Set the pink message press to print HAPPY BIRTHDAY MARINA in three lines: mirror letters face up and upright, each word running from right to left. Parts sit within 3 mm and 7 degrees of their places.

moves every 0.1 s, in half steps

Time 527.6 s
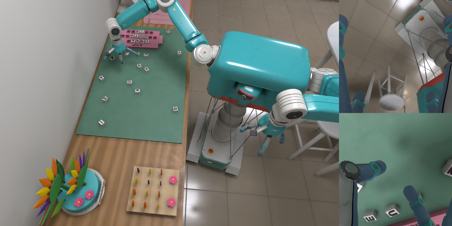C559 R435725475500600500475500597034t500476623i596500608m500524623r404500609e500648495 L593679333501600500404501529126t500573623i573500623m500427623r427500623e661637335

R500498492 L503500495 B471504558
B485504540
B491504514
R500498500 L497500495 B486504481
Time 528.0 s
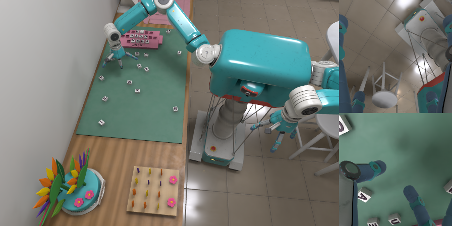C559 R435725469500600501470500595034t500476623i596500608m500524623r404500609e497648492 L601680336501600500403501524126t500573623i573500623m500427623r427500623e672637346

B480504459
R503496520 L500490516 B477502455
B478500453
B482500455
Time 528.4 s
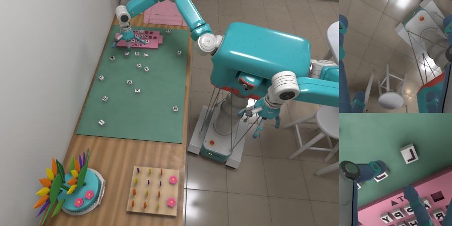C559 R445725505500600500484500599034t500476623i596500608m500524623r404500609e510648517 L589679350501600500407501538126t500573623i573500623m500427623r427500623e662638348

L500498500 B488500467
hold
hold
R498498492
